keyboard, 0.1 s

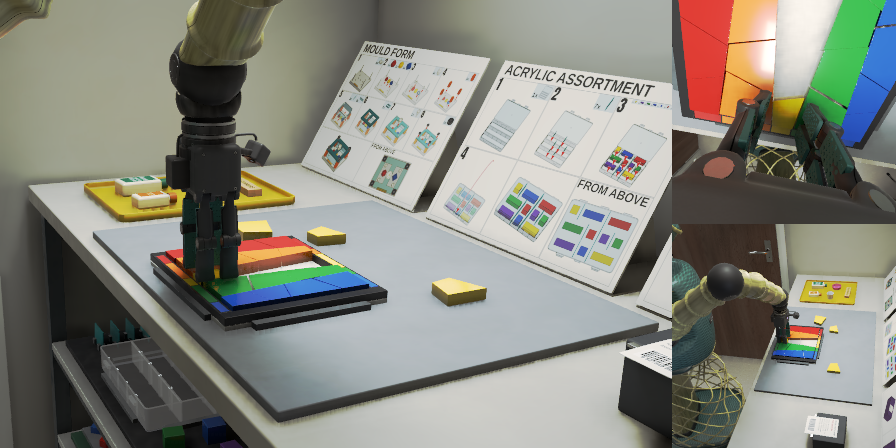R -144 332 1015, 0 100 0, 43 0 -90, 42. Base. Camera 1236, 1 27 96, 100 -3 0

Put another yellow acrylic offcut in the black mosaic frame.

> r7 w1
